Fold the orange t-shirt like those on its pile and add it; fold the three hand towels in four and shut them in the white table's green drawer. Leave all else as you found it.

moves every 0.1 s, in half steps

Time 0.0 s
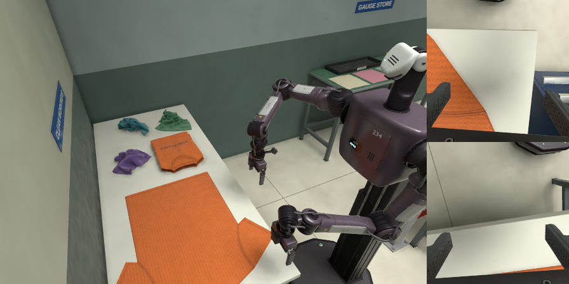C537 R550745501500600500532500405110e587648558 L563751399500600500532500405110e652711397

R502498499 L502498499
R501484497
R499464494
R496440491499500503500
R492418488
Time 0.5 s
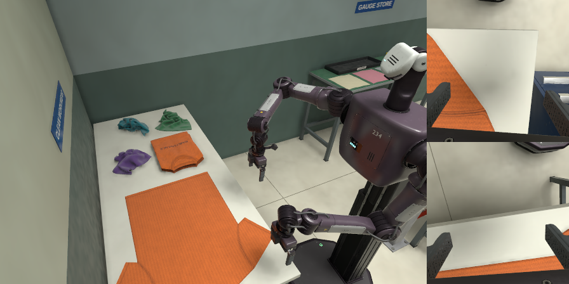C537 R549736500499600499532500405110e587646559 L562751399500600500532500405110e652711397

R492410488501500502500e496476500
R493420490501500502500e492470497 L504500498
R492428488e489458496
R492428488499500503500e489446492 Le494500501
R493426490e494440492
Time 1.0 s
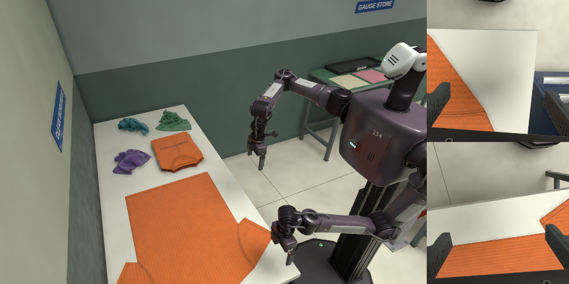C537 R546715497497600499532500405110e586636559 L563751399500600500532500405110e652711397

R494426492e494436487
R492416488501500502500e499426487
R491408486499500503500e503424483
R491402485499500503500e507422481
R489400485e509420476
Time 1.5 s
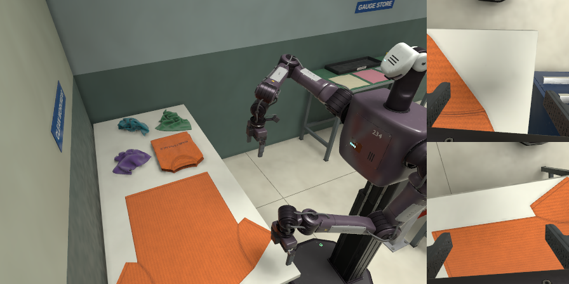C537 R544693494495600498532500405110e588617556 L563751399500600500532500405110e652711397

R490400487499500503500e514422474
R490400487e520424471
R490400487499500503500e521424466
R491402485e522426463
R491402485501500502500e524428458
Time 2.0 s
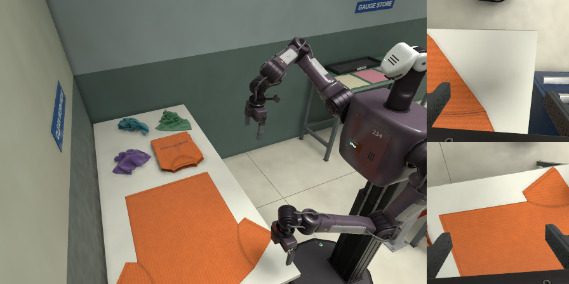C537 R540664491493600497532499405110e594596549 L563751399500600500532500405110e652711397

R491406486502500504500e527434454
R494422487e523448460
R496444491499500503500e517464470
R498470496e508482483
Re500494491
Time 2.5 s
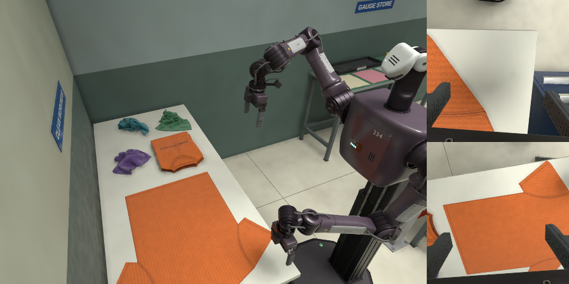C537 R538648489491600497532500405110e600584541 L563751399500600500532500405110e652711397

hold
hold
hold
hold
R505498497
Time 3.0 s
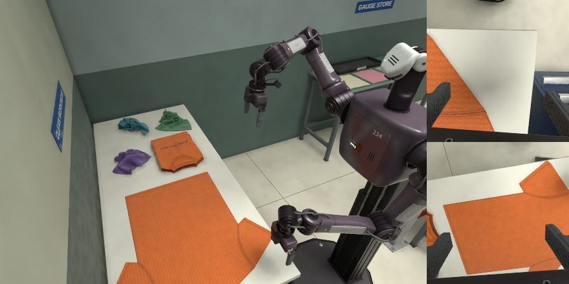C537 R538648489491600497532500405110e600584540 L563751399500600500532500405110e652711397

R507498497
hold
hold
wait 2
R503500496500496500500
R501502493501490502500
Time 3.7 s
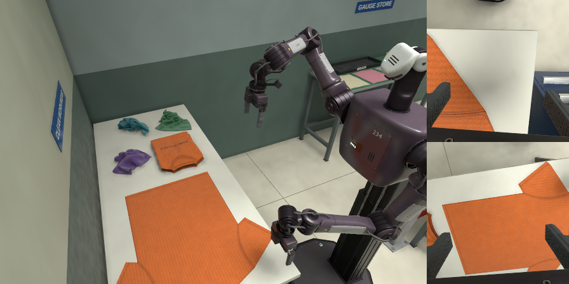C537 R538649488491600497534500406110e600584541 L563751399500600500532500405110e652711397

R498504490502486504500
R494506487502482504500e485506496
R492508482501476506500e481512498
R490510478502470508500e481512498
R489512476502466510500e479512497
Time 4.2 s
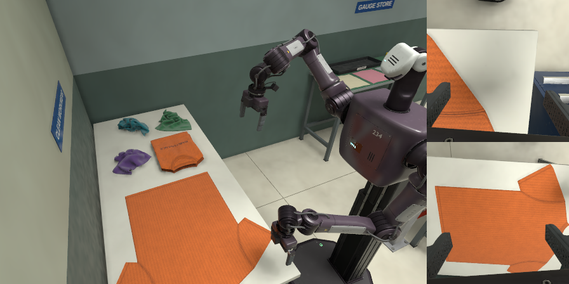C537 R536651485487599496551503414110e597586540 L563751399500600500532500405110e652711397

R487514473503462512500e477514498
R486514469503458512500e477518498
R483514464502454514500e475522498
R481512460503450516500e473524499
R482512458502448519500e473524499
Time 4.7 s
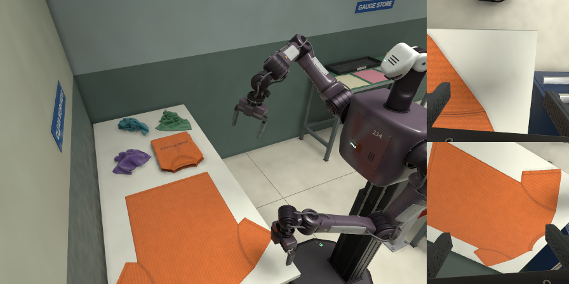C537 R530655475476597491583516447110e591591541 L563751399500600500532500405110e652711397

R481510454503446521500e474526501
R479508450505444524500e471530500
R480506448504442527500e472534502
R480502448503442530500e474538506
R477496447505442533500e476538505
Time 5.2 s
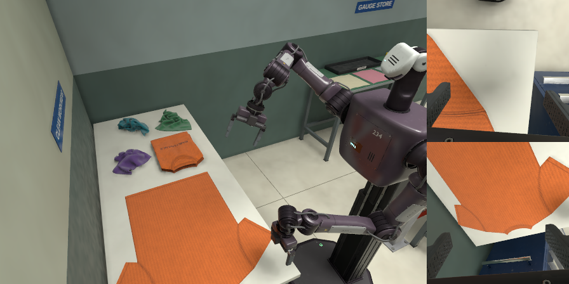C537 R523658461461590478592539498110e584599542 L563751399500600500532500405110e652711397

R478490448506442537500e476540505
R477484451508444540500e478542506
R476478454508448545500e481544507
R474474459510452549500e482548508
R473466466512458550500e485546509
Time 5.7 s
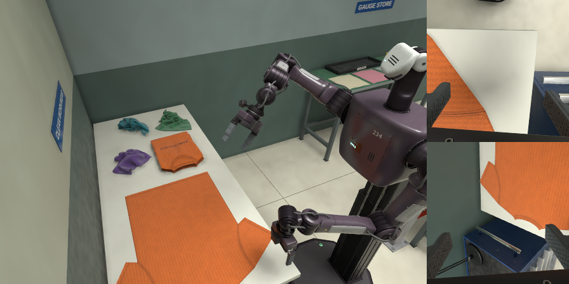C537 R515652449443572461558569543110e579611544 L563751399500600500532500405110e652711397

R472460473514462553500e489544510
R472454482517466554500e493546512
R469450495520474557500e495546513
R467446505523480558500e498548514
R467442515523488558500e501548515
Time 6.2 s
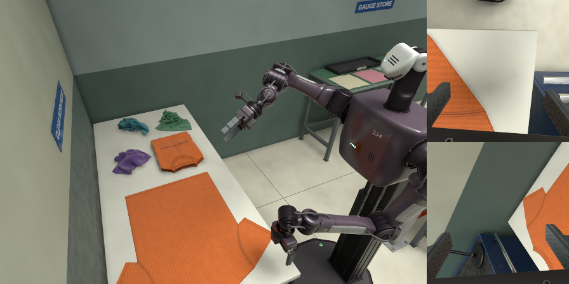C537 R506639447423545455505575566110e578623548 L563751399500600500532500405110e652711397

R465440525523494558500e504546518
R465438534524502555500e508544518
R464438546523510553500e509540520
R465440556521518550500e514540520
R466444569519526544500e516538519
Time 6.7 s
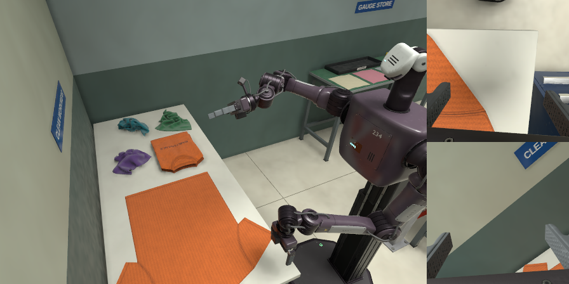C537 R495623460406511469479554582110e581635554 L563751399500600500532500405110e652711397

R468450583516532539500e521534521
R473458597513538532500e521534521
R481470606511542524500e522528518
R490484611509544515500e521522521
R498494614507544510500e523518516
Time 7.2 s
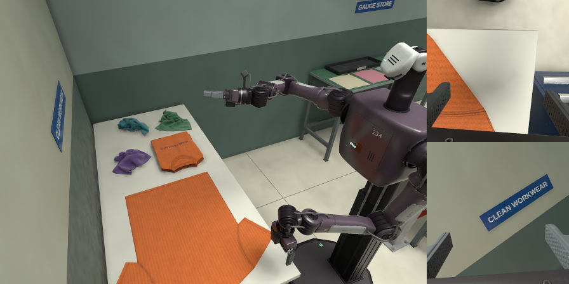C537 R488615489401491506502540591110e587643560 L563751399500600500532500405110e652711397

R505506615508544503500e523514516
R512516616507544497500e521512512
R520522614506544493500e519508511
R527532609505540487500e519506511
R532536602503536483500e519504511
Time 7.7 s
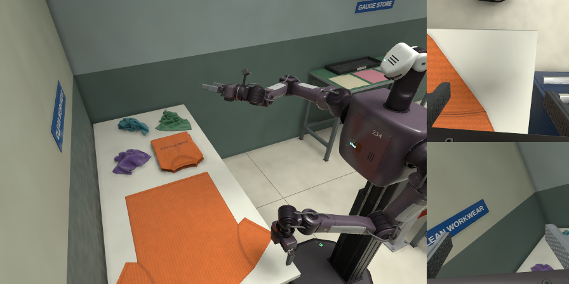C537 R492622519410496543540533586110e594646564 L563751399500600500532500405110e652711397

R535542594501534479500e519498511
R538542586501530478500e514500511
R540542576500526476500
R540544565500522476500
R540542556498518477500
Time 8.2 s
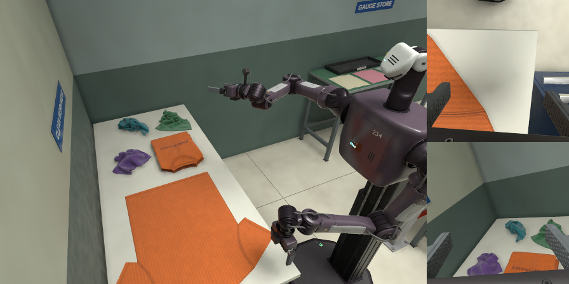C537 R501634539423513562564522574110e600645567 L563751399500600500532500405110e652711397

R538538548498514477500
R533534538498510477500
R530530530499508478500
R529526524498506481500
R526522519497502484500
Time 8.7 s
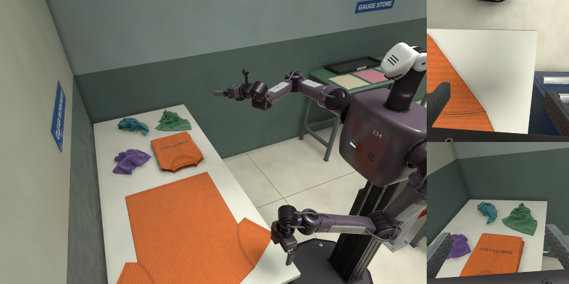C537 R510644550434531568573508568110e603643569 L563751399500600500532500405110e652711397

R521520512497500484500
R518516509498500486500
R515512508499500489500
R513510505498498492500
R512506501499498494500
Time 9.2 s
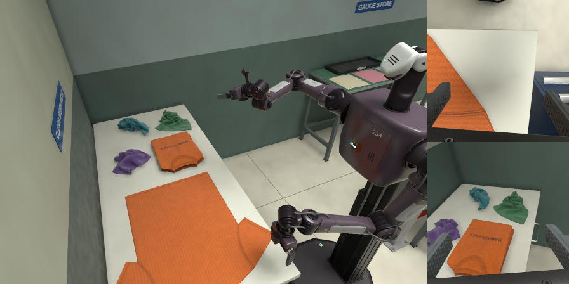C537 R514649553436539566573501569110e604642570 L563751399500600500532500405110e652711397

R509504500500500496500
R507502501499500498500
R504500500499500498500
hold
hold
hold
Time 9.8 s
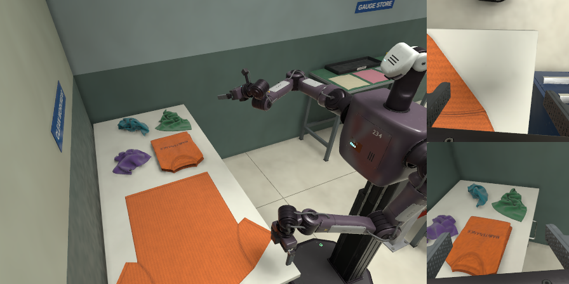C537 R514649553437541566573500569110e604642570 L563751399500600500532500405110e652711397

B500497500
B501492501
B502484502
B503476503
B504468504
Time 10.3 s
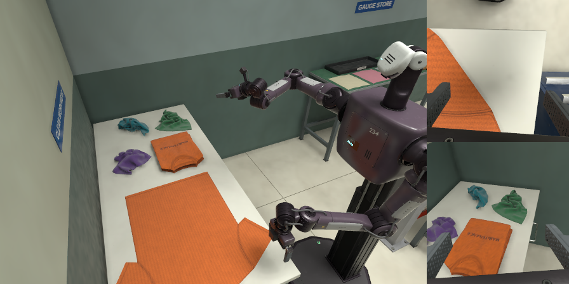C537 R511649557437541566572500569110e601642575 L561751403500600500532500405110e650711403

B505462505
B505457506
B506453506
B507449506
B507446507
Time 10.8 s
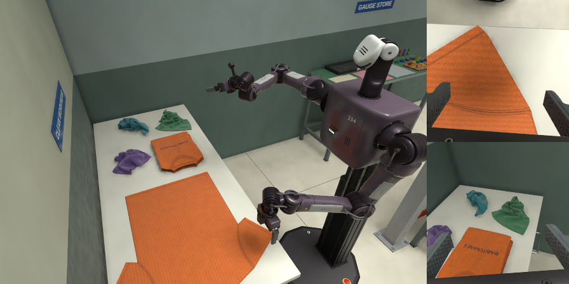C537 R498649577435541565571500571110e587642596 L551751424500600500534500406110e640711425

B507445507
B507445507
B507445507
B506446507
B506450506
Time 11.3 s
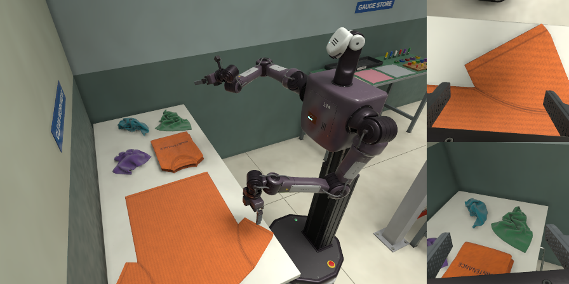C537 R481649600434541563569500573110e570642621 L538751448500600500537500407110e627711451

B506454506
B505458505
B504464505
B504470504
B503477503
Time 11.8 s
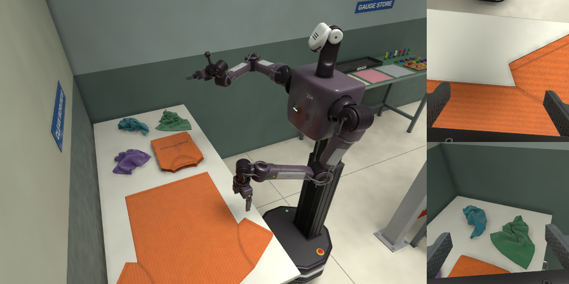C537 R469650615433541561567500574110e557641639 L529751464500600500538500408110e618711470

B502484502
B501492501
hold
hold
hold
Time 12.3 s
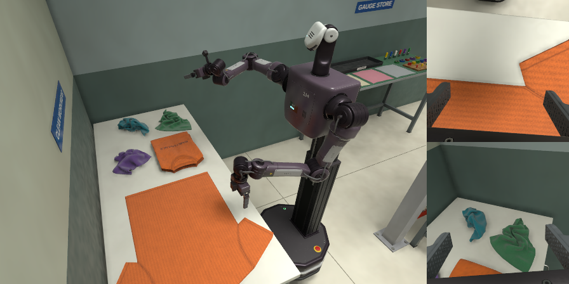C537 R466649618432541561567500574110e555641643 L527751468500600500539500408110e616711474

hold
hold
R502514490492500497500 L504500498498504501500
R506530475485500496494 L506502493497508504494
R509548458479500492500e484542485 L508504485496510506500
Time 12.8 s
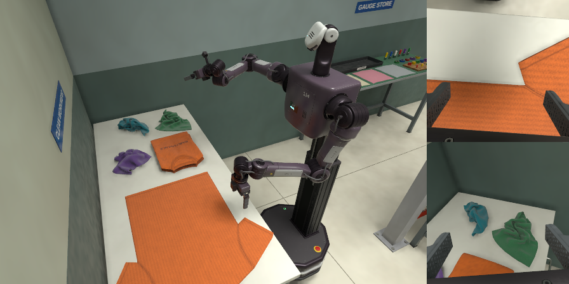C537 R466653616433546559567503574110e553644642 L527752468499600499536499407110e617711474

R511562448473500489490e483562482 L509504482494514507490
R510568447468500488500e485580474 L510504484494516507500
R508568447468500488497e490590469 L509506487495516509489
R508570450468500488500e496596462 L510506484495516509500
R509568449468500488496e499594456 L510506484494516507496
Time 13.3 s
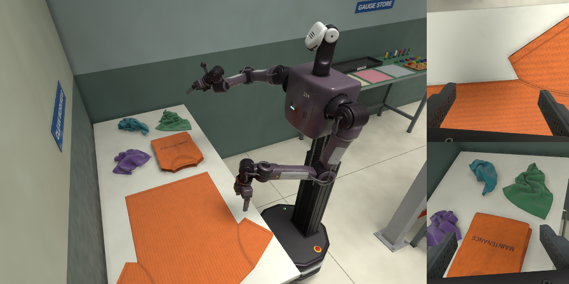C537 R468670604439565544568515572097e551664635 L528753464492600495524497403097e623712471

R511566448468500488500e503590450 L512506483493516508500
R510564447468500488496e507590444 L512506483493514510496
R508564447470500488500e513592434 L512506483494516507500
R509564449471500489496e520590424 L510506484494516507496
R509564449469500490500e525584417 L512508483494516507500
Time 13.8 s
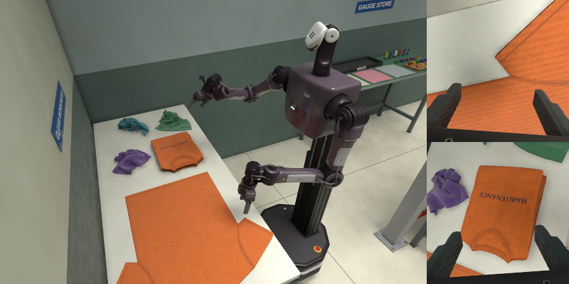C537 R469690588448583519571529564085e554688619 L531755460483598490508492401085e630713467

R510562451468500488496e526578408 L514506482495516509497
R510562451468498488500e528570401 L514506482495514509500
R509562449469498490496e531560393 L513508485494516507496
R510560451468500488500e531548386 L512506483493516508500
R509560454472502487496e530534389 L514508482494516507496
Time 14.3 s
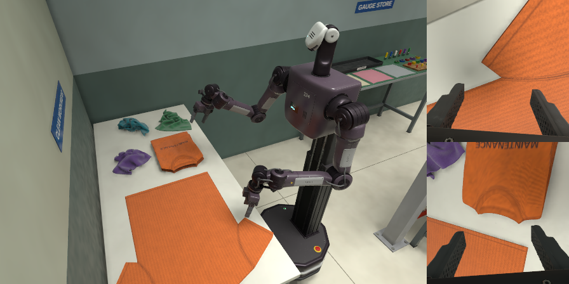C537 R471708575458590492574539554077e563706592 L534757455474596488494486401078e637712462

R508560456483504488500e525522417 L517508483496522502500
R509560458495504489496e523512450 L517508485498528496495
R509562463501504488500e520508468 L517510485498530492500
R510562464503506488496e513504481 L520510486499532489496
R510560464503506488500 L522510485499532489500
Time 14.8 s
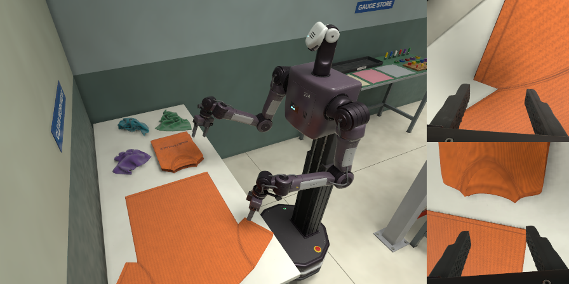C537 R473725564469594487581533548065e569710577 L538760451476597493468485407065e639713467

R510560464506504489496 L522512485498532490496
R510560464506504489500 L521512484498532490500
R509558467503506488496 L523510483499532489496
R509558467503506488500 L523510483499532489500
R511560466503504488495 L523510483498530490496
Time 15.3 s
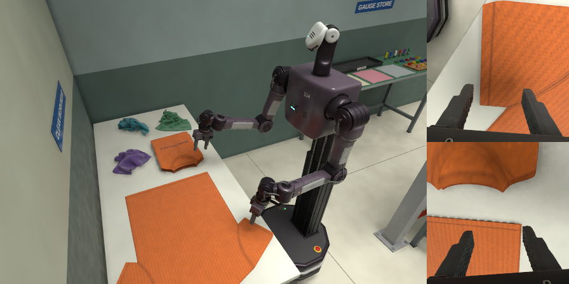C537 R475743554480598493587521545057e569710575 L544764446484599498439489421057e634713473

R511558466503506488500 L525512482498530490500
R509556467506506489496 L525512482499532489495
R509558467506504489500 L525512482499532489500
R508558470503504488496 L525512482498532490496
R511556471503506488500 L526512481498532490500
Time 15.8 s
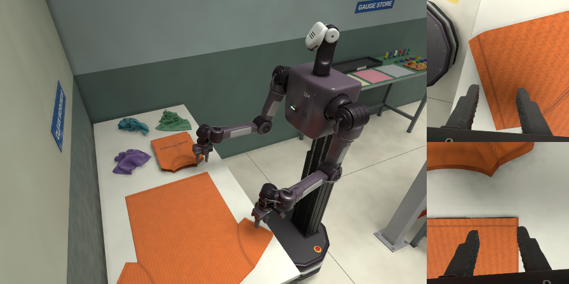C537 R477760545492600497591508542044e566708568 L550767441493600500418495444044e630713475

R511554471504506489500 L526512481498530490500
R507544477503504492500 L522510485498524492500
R506530484501502493500 L516506488499518494500
R504514494
R504502498500502500497 L504500500500502500497
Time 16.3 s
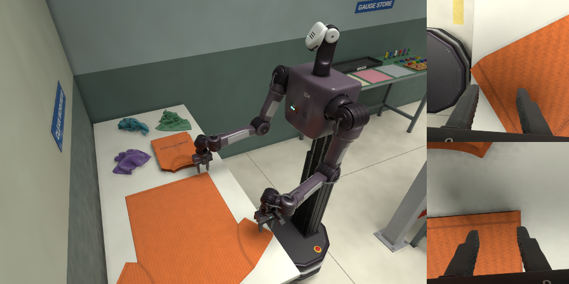C537 R478770540500600500592500539044e563706563 L555770437500600500408500461044e628713474

R503498501 L504498503500500500497
R503498501500500500500 L503498501
hold
L500498500500500500497
hold
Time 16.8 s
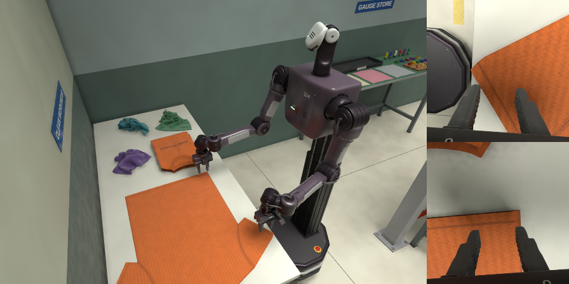C537 R478770540500600500592500538041e563706563 L555770437500600500408500461041e628713474

hold
hold
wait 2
R500498504 L505498502
hold
hold
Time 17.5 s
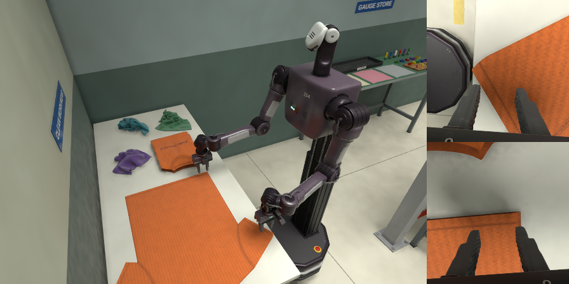C537 R478770540500600500592500538041e563706563 L556770438500600500408500461041e628713474

hold
R502512499e491494485 L499514498
R502526499 L498528496
R503530496 L499534494
R503528501 L499532494
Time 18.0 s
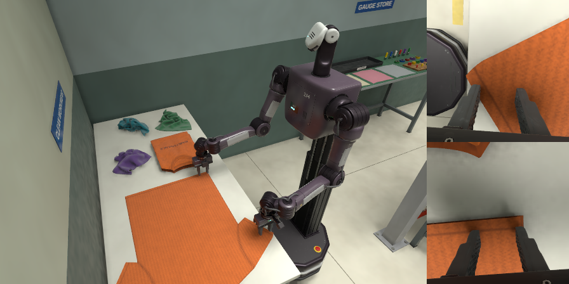C537 R478776540500600500592500538041e562706560 L555776437500600500408500461041e630713468

R503518501 L501518497
hold
hold
hold
hold
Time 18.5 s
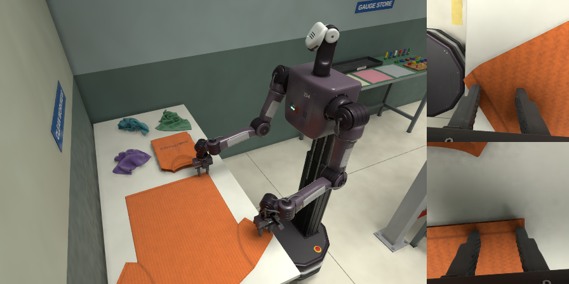C537 R478777540500600500592500538041e562705559 L555777437500600500408500461041e632713465

R503500501 L502502499
R503504501 L502504499
R503506501 L501504502
R503504501 L501504502500502500500
R503506501
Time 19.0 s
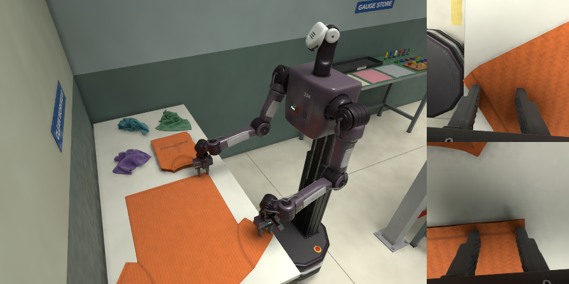C537 R478778540499600500592501538041e562705559 L555778436500600500408500462041e632712463

hold
L501504502
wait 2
R503506501499500498494 L501504502500500500495
hold
R503504501 L501502502500500500495
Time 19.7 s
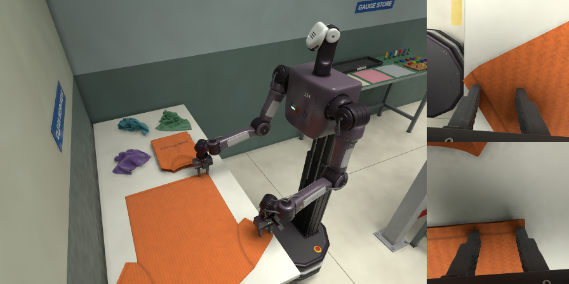C537 R478778540500600500592500538041e562705559 L555778436500600500408500462041e632712463

hold
R504504503502500499500
L504502503500500500497
hold
hold
R504506503 L504504503500500500496
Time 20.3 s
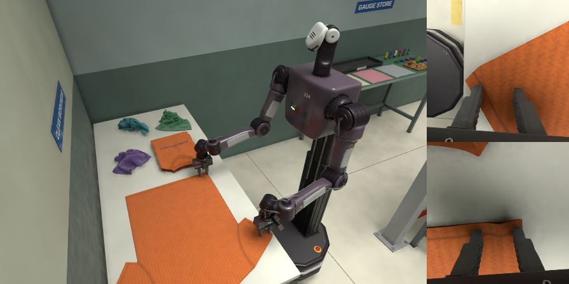C537 R478778540500600500592500538035e562705559 L555778436500600500408500462036e632713464

L503504501500500500509
hold
hold
R503506501499500498494 L502504504500500500497
hold
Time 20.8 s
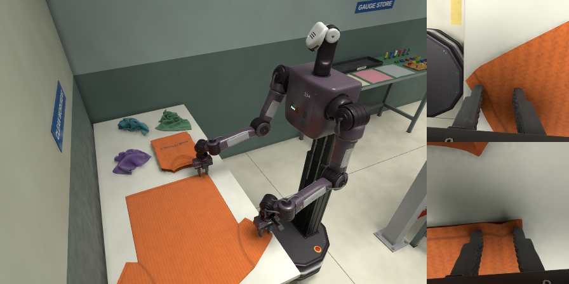C537 R478778540500600500592500538035e562705559 L555778436500600500408500462035e632712463

R504504503
hold
R504506503
L503504501500500500497
hold
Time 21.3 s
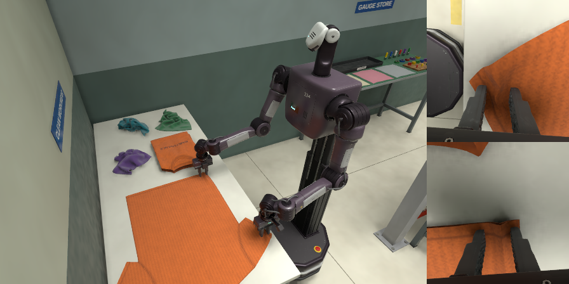C537 R478778540500600500592500539029e562705559 L555778436500600500408500462027e632712463

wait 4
L504504503500500500503
hold
hold
hold
L503504501500500500497
hold
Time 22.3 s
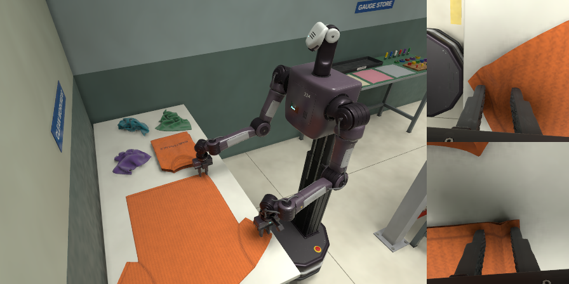C537 R478778540500600500592500539029e562705559 L555778436499600500408500461029e632712463

hold
hold
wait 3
L504504503499502498503
hold
L503504501500500500500
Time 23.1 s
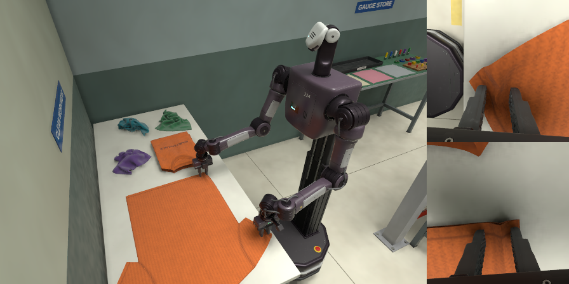C537 R478778540500600500592500539029e562705559 L555778436500600500407500462027e632712463

hold
L504504503500500500503
hold
hold
hold
L504504503500500500497
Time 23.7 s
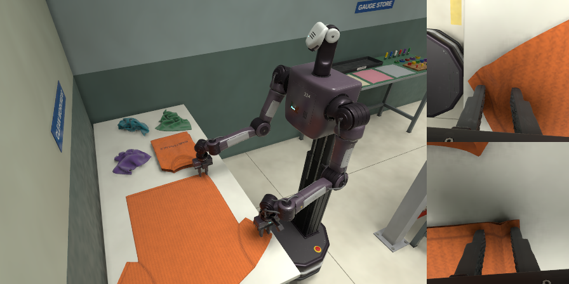C537 R478778540500600500592500539029e562705559 L555778436500600500408500462029e632712463

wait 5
L503504501500500500503
hold
hold
hold
L504504503499500498497
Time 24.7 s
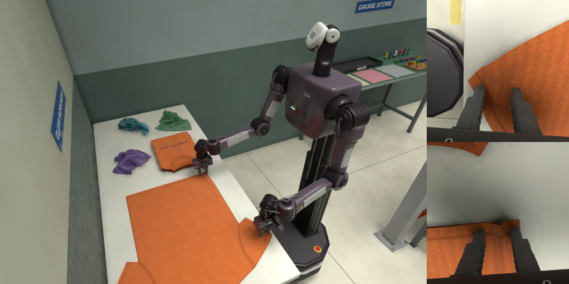C537 R478778540500600500592500539029e562705559 L555778436499600500408499462030e632712463

hold
hold
L502504504500500500509
hold
hold
hold
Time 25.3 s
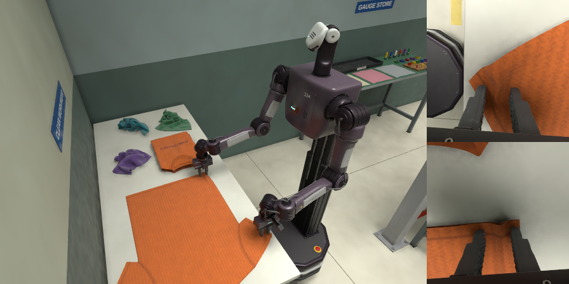C537 R478778540500600500592500539029e562705559 L555778436500600500408500461027e632712463

hold
L503504501
hold
R504508503502500499493 L504502503500500500494
R504506503
L501504502
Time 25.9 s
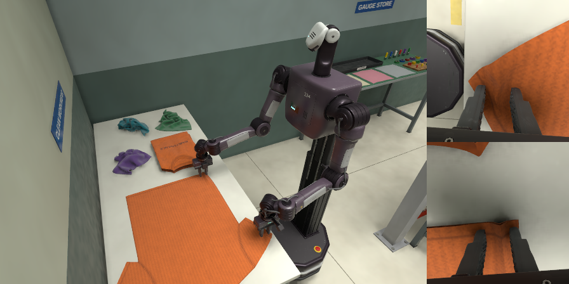C537 R478778540500600500592500539022e562705559 L555778436500600500408500461029e632712463

hold
hold
L504504503500500500497
hold
hold
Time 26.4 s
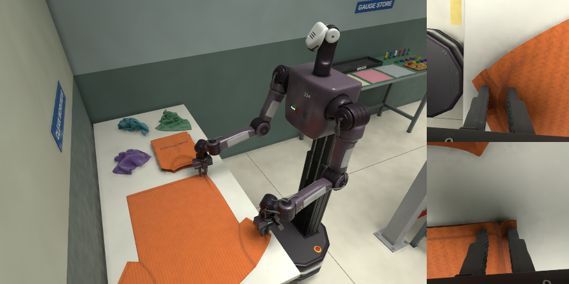C537 R478778540500600500592500539022e562705559 L555778436500600500408500461020e632712463

R505506502499500498493 L504502503500502500496
hold
L503504501500500500497
R504506503500500500504
hold
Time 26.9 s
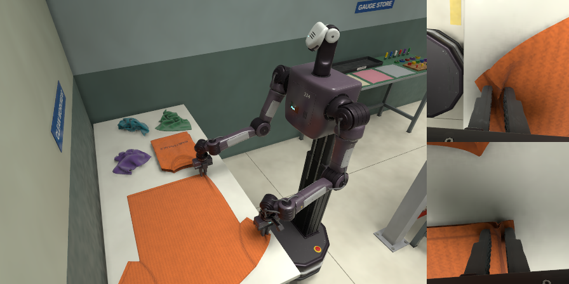C537 R478778540499600500592501539016e562705559 L555778436499600500408499462013e632712463

hold
R505506502501500497494 L503502501499500498496
hold
L502504504
hold
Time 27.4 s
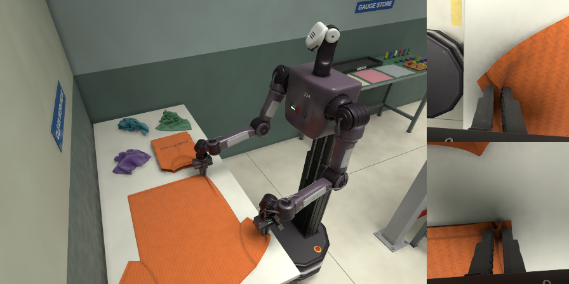C537 R478778540500600500592500539010e562705559 L555778436500600499408500462009e632712463

R504506503500502500500
hold
R505506502500500500495 L504502503502500499495
R505506502499500498495
R504506503 L501504502500500500500
